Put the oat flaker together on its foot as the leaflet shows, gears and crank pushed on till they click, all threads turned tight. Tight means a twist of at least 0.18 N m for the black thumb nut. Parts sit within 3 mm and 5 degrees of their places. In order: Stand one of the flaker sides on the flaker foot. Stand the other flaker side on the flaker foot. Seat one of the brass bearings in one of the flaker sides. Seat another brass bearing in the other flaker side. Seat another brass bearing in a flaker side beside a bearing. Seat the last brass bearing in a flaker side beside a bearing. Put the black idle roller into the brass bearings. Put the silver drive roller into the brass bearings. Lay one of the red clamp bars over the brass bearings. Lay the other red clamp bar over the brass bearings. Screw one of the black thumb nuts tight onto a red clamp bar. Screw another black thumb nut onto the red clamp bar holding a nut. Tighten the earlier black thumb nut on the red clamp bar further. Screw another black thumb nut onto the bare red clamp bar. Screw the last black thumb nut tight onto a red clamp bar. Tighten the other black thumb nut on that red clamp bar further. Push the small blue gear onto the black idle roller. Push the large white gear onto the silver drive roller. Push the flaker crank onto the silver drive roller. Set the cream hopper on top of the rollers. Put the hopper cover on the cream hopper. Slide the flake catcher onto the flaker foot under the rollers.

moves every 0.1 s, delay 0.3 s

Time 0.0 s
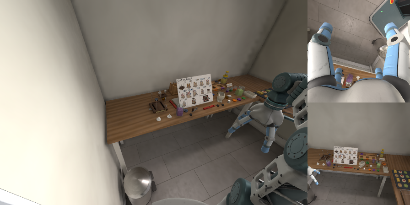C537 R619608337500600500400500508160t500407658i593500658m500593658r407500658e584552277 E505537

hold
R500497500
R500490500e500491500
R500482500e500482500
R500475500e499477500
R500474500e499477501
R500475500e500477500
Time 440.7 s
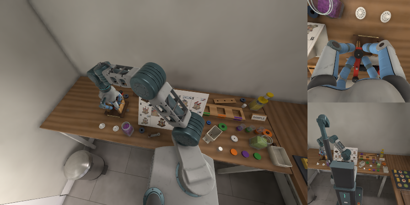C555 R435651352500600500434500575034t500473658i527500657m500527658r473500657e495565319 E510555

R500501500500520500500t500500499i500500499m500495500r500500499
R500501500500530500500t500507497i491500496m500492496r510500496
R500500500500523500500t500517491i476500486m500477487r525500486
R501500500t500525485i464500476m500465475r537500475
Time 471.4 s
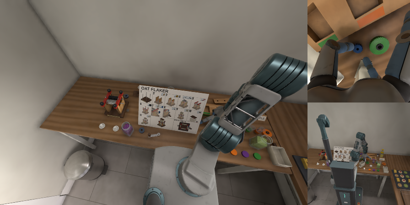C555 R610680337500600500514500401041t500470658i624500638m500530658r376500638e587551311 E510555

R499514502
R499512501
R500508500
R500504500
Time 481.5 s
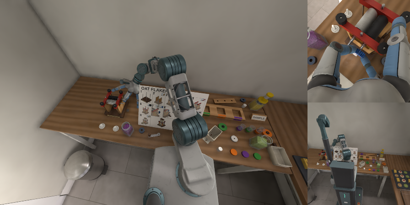C555 R449660370445577468516548586022t500479657i608500651m500520656r395500652e518573346 E510555

R500500500
hold
R499499500501500501500
R498497500501501502500r501500500
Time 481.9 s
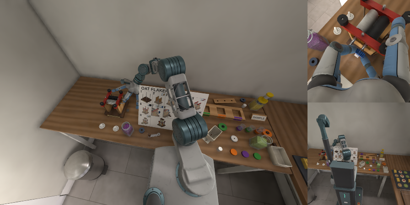C555 R449660370444575465515551585022t500479657i608500651m500520656r400500655e518576348 E510555

R498498500501501502500
hold
R498500500r502500501
R498499500
R497499500
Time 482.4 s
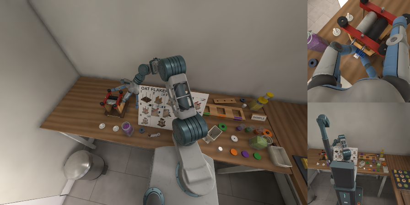C555 R448659370442574467515550585022t500479657i609500650m500520656r400500655e518575348 E510555

R497500501
R497500501
R498500500
R499500500
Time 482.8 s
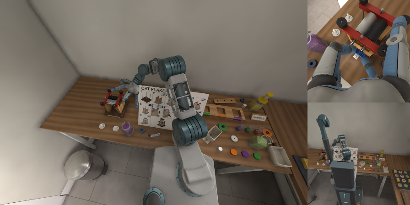C555 R447659370442574467515550585022t500479657i609500650m500521656r402500656e518575348 E510555

hold
hold
hold
R498500500t500521488i502500499m500470481r498500499
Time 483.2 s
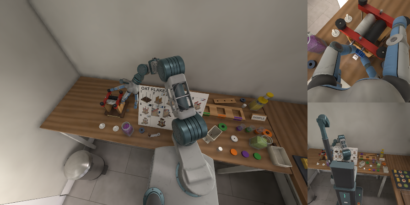C555 R446659370442574467515550585022t500479657i609500650m500520656r402500656e517575348 E510555

R495500501t500531479m500457466
R493500501t500532479i501500499m500455464r499500499
R493500501m500455463
R493501501t500530480i499500501r501500500
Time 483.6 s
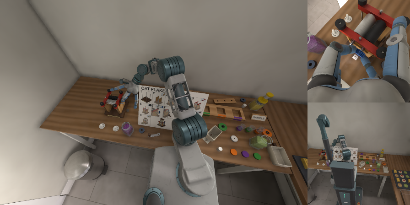C555 R446659370442574467515550585022t500480656i609500650m500520656r402500656e517576348 E510555

R493502500500500500500i496500503r501500501
hold
Ri499500500
R497501500
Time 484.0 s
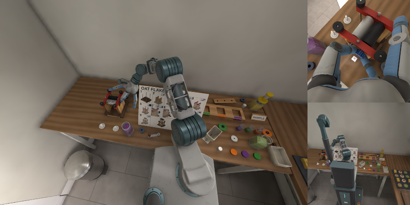C555 R444659371442574467515550585020t500481656i610500649m500520656r401500655e515577349 E510555

R499500500
R502500500
R504499499
R505499500
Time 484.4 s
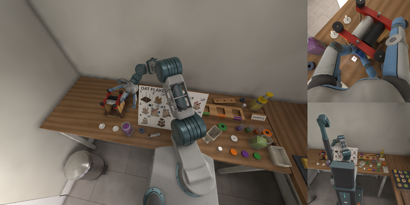C555 R443660371442574467515550585020t500481656i608500651m500520656r402500656e515577349 E510555

R505499500
hold
hold
hold
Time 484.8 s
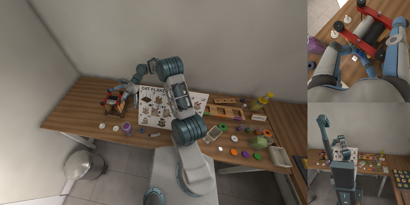C555 R445659370442574467515550585020t500481656i608500651m500520656r402500656e516576348 E510555

R500500500t500516492m500474485
R498500501t500501500m500501500
Rt500498500m500502500
R499499500t500496500m500504500
R502496501t500490500i504500497m500509500r493500496
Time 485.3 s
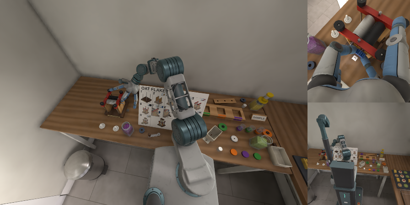C555 R445659370442574467515550585021t500480656i608500651m500521656r402500656e516576348 E510555

R506492503t500489500i510500493m500511500r485500491
R511488506t500492501i510500492m500508501r480500487
R512485507i509500492r484500489
R511486506r488500491
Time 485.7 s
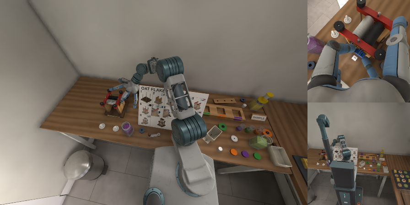C555 R445658371442574467515550585036t500473656i610500650m500527656r399500654e517576348 E510555

R508489504i506500495r492500494
R504494503
Ri503500497
Rr499500499
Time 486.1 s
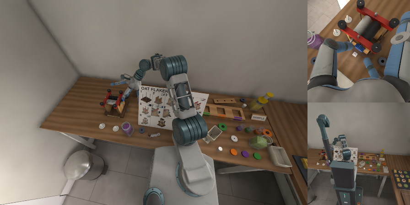C555 R450653374442574467515550585047t500467657i620500642m500533657r380500642e520574348 E510555

R500500499
hold
Rt500497500m500503500
R500498500
R501496501
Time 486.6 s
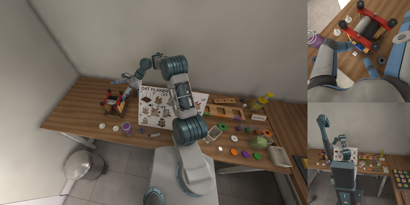C555 R451652374442574467515550585047t500467657i624500639m500533657r376500639e521575349 E510555

R507491505503498499500m500501500
R514485509506497499500
R523479516511495499500
R530474521514493498500
R534472524516492498500
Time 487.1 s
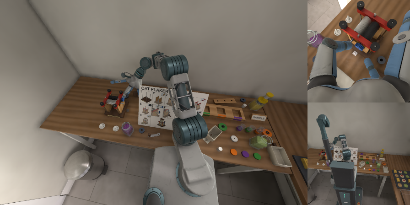C555 R452650375443575467514549586053t500464657i624500639m500536657r376500639e521574348 E510555

R535472525517491498500
R536472525517491497500
R536472525517492497500
R535471525517492497500
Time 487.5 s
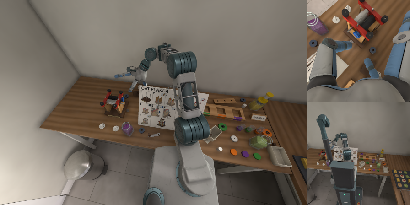C555 R463640383447581477507531595053t500464657i624500639m500536657r376500639e528568345 E510555

R536471525517491498500
R536473524517491498500
R538475522517492497500
R541478514515492497500
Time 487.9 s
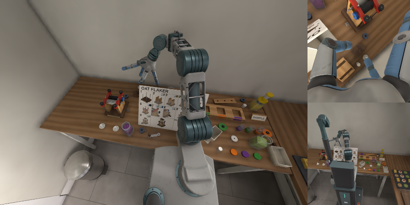C555 R479628395452587493495505600053t500464657i624500638m500536657r376500639e536563342 E510555

R545484505512491496500
R549491496509491495500
R552495488507491495500e527486476
R553497484506491494500
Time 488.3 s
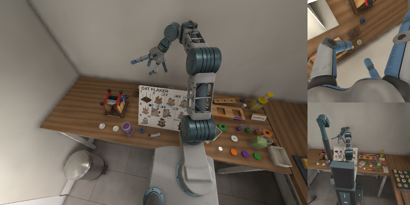C555 R495617404455589508481482597053t500464657i624500638m500536657r376500639e544559337 E510555

R555498484506491494500
R553498484506491494500
R554498484505491494500
R555497484505491494500
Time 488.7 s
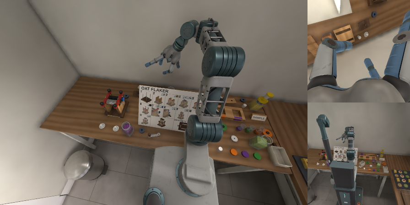C555 R517614400460591513467472590053t500464657i624500638m500536657r376500639e555553327 E510555

R554498485506491494500
R553498484506491494500
R553497484506491494500
R554497485506491494500
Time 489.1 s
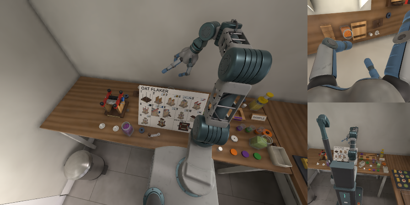C555 R541613394465592516453468582053t500464657i624500638m500536657r376500639e564549317 E510555

R554498484506491494500
R551501482505492495500
R548506480505492495500
R541514475502490494500
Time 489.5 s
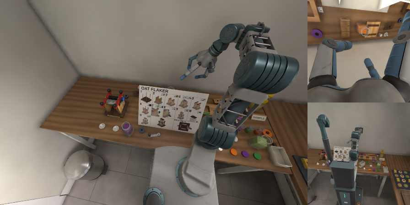C555 R564612387470593521440465572053t500464657i624500638m500536657r376500639e572548308 E510555

R534522470499489494500
R529528467498490494500
R527532464498490495500
R527532463497489494500
